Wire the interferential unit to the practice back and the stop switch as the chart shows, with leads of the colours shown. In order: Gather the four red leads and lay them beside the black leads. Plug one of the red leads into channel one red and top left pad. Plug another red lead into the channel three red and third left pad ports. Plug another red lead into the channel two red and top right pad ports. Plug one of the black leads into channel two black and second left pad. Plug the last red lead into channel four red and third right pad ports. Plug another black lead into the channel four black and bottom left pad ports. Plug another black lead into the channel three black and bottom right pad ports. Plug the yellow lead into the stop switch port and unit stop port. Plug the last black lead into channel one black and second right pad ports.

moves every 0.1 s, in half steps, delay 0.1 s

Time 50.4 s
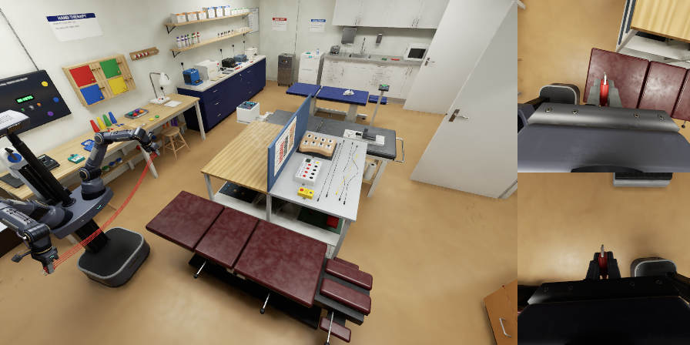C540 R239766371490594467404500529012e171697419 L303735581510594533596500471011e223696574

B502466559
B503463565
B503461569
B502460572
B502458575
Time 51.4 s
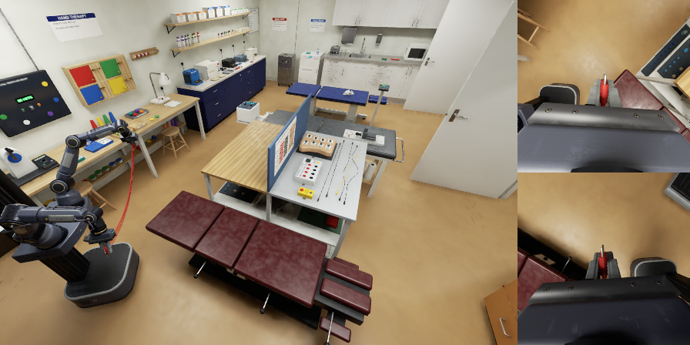C540 R300766399509594467403500475012e215697405 L244735611491594533597500525011e180696564

B504454581
B504453582
B503454581
B503455581
B503457576
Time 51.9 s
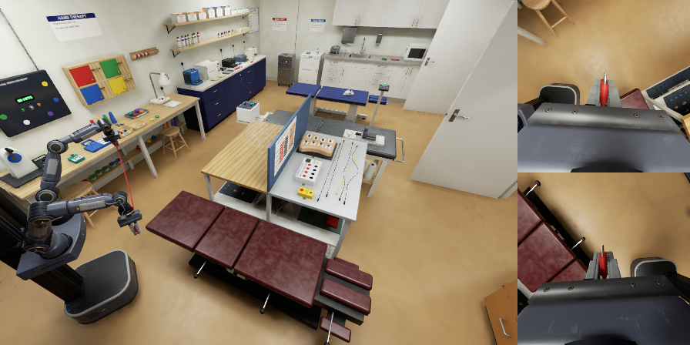C540 R325766429519594471416500446012e243697408 L205735613481594529584500555011e159696548

B503458575
B503461570
B502461569
B502464562
B502466559
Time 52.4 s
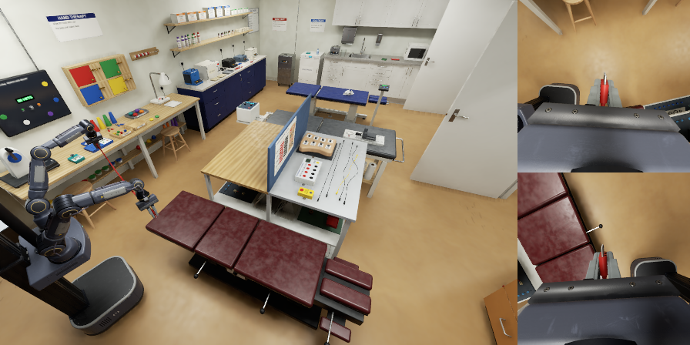C540 R338766460526594477434500425012e265697418 L173735604474594523566500575011e146696529

B502470553
B501473548
B501476543
B501480536
B500482531
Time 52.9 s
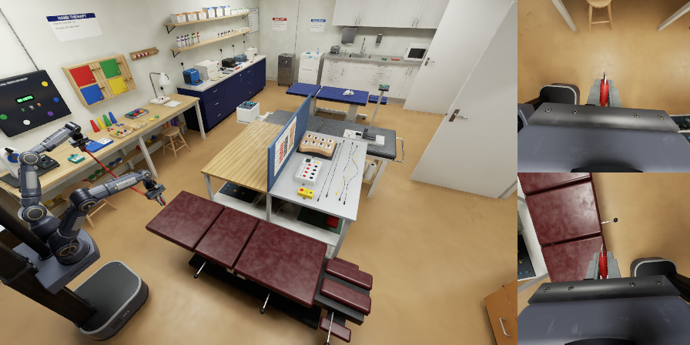C540 R342766483530594483450500414012e279697429 L152735593470594517550500586011e140696513

B500486525
B500490518
B500494511
B500497505
B500497501
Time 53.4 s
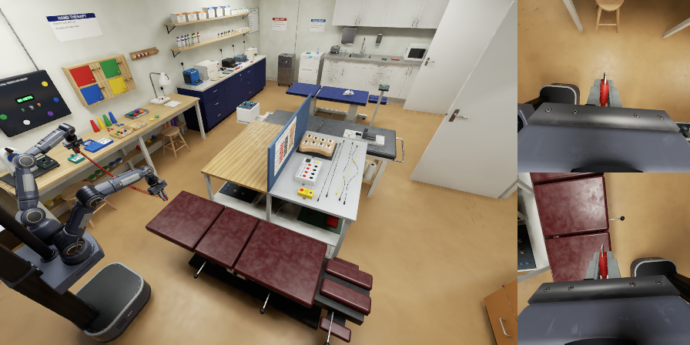C540 R342766492531594485456500410012e284697434 L145735588469594515544500590011e138695506

B500493500
B500488500
B500484500
B500479500
B500474500
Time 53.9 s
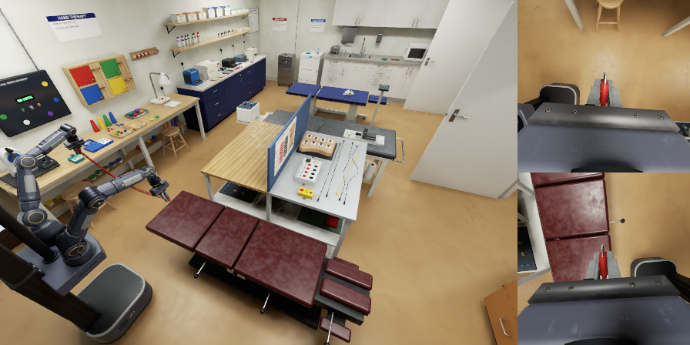C540 R347766490531594485456500410012e289697432 L150735586469594515544500590011e142695504

B500469500
B500464500
B500460500
B500456500
B500453500
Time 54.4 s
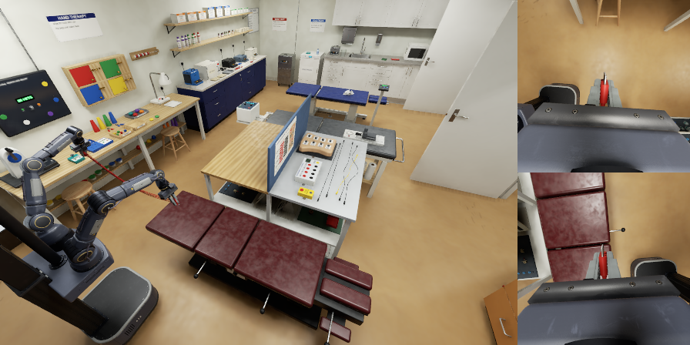C540 R365766481531594485456500410012e305697424 L168735577469594515544500590011e159695496

B500448500
B500446500
B500440500
B500437500
B500436500
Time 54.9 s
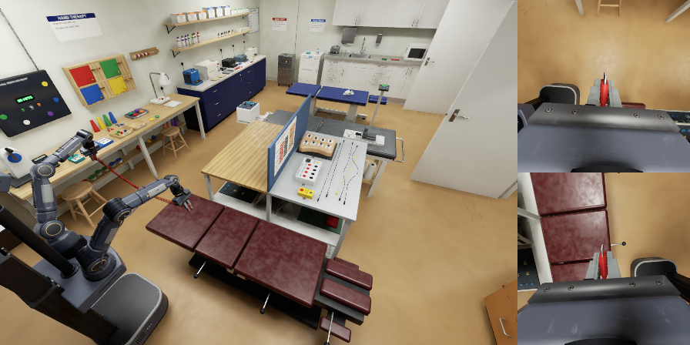C540 R392766468531594485456500410012e331697411 L195735564469594515544500590011e185695483

B500433500
B500432500
B500429501
B500427501
B500427500
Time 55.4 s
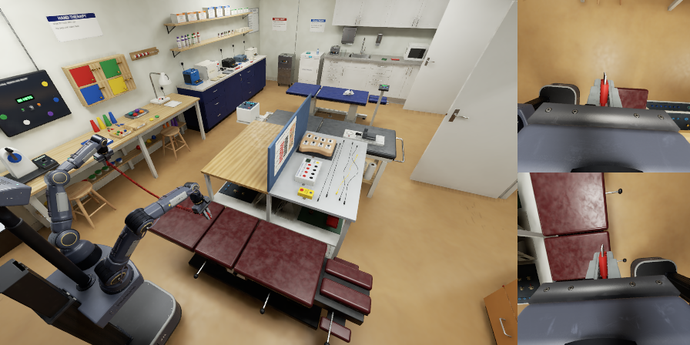C540 R426766452531594485456500410012e365697395 L228735547469594515544500590011e218695467

B500428500
B500426500
B500428500
B500427500
B500429500
